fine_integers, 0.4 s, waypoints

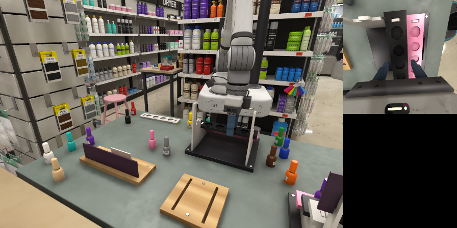R 471 40 82, 0 0 -100, -98 19 0, 62. Base. Camera 1072 13 366, -88 -27 -38, -29 96 -1
47062,4049,8169,-20030,24168,23,6209,0,0,0

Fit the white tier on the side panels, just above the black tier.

44135,-1217,11261,-20017,24164,3,6215,16,0,0
